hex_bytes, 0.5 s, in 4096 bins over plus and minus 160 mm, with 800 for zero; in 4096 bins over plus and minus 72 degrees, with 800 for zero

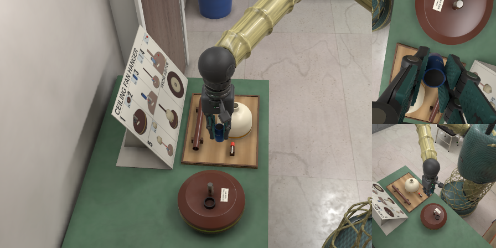R 20 918 770, 1 100 0, -99 1 11, 24. Camera 1181, -6 76 65, 100 8 0

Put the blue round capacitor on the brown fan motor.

D8A904B427FE802810FF9
